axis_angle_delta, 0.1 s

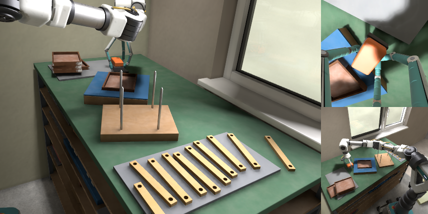R 572 -513 859, -11 3 -99, 33 -94 -7, 35, tips 0 -44 199, 5 13 194, -4 13 194. Base. Camera -731 -482 1290, 88 -17 -44, -15 -99 8

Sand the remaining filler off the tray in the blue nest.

position: -2.9 2.6 0.2; rotation: -0.25 0.67 0.70 8.6; gripper: 2.0; thumb: 0.0 3.5 -0.8; index: -0.8 -2.3 -0.7; middle: 0.6 -2.3 -0.6
base: 0.0 0.0 0.0
